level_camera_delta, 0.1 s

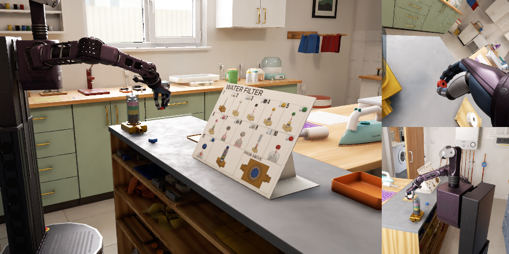R -140 297 1601, -1 100 0, 60 0 80, 16, tips 13 25 104, 20 53 105, 5 55 105, -8 35 47, -18 35 43. Base. Camera 419, 0 24 97, 100 1 0

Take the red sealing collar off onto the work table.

R535541491500505499485t501509498i499496499m500495498r499500500l500500500 B500500500
